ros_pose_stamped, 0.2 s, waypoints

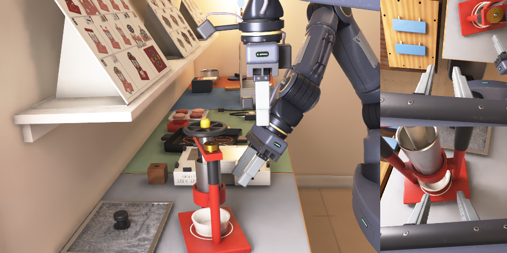R 469 141 122, 59 18 -79, 29 -96 0, 45. L 421 341 317, 0 0 -100, 0 -100 0, 30. Base. Camera 430 1012 500, 16 -95 -28, -99 -15 -7
right_pose: {position: {x: 0.4691, y: 0.1411, z: 0.1219}, orientation: {x: -0.935, y: -0.141, z: -0.321, w: 0.049}}
right_gripper: {position: 0.0446}
left_pose: {position: {x: 0.4211, y: 0.3408, z: 0.3166}, orientation: {x: -1.000, y: 0.000, z: -0.001, w: 0.000}}
left_gripper: {position: 0.0302}
base: {forward: 0.0000, left: 0.0000, turn_left: 0.000}

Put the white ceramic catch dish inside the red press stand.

right_pose: {position: {x: 0.4693, y: 0.0978, z: 0.1492}, orientation: {x: -0.936, y: -0.141, z: -0.320, w: 0.049}}
left_pose: {position: {x: 0.4212, y: 0.3406, z: 0.3165}, orientation: {x: -1.000, y: 0.000, z: -0.001, w: 0.001}}
base: {forward: -0.0001, left: -0.0001, turn_left: 0.000}
